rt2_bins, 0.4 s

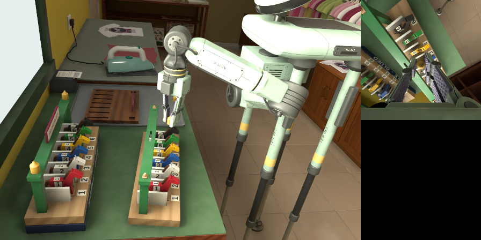R 575 240 1056, -1 -1 -100, -74 68 0, 19. Base. Camera 756 1028 1524, -23 -83 -50, -97 20 10

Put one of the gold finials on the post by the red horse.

0 161 197 140 129 128 177 234 128 128 128
